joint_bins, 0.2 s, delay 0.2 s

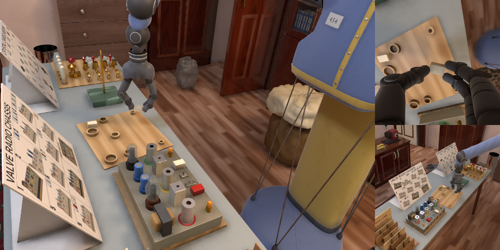R joints 106 40 -122 100 -67 8 -12, 779 -290 102, 0 -1 -100, -94 35 0, 30, tips 0 -28 176, 15 25 178, -15 23 178. Torso joints 717. Base. Camera 1090 616 651, -42 -72 -55, -89 46 8

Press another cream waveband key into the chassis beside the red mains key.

126 114 133 128 128 130 129 25 128 128 128 128 128 128 128 128 128 131 128 128 128
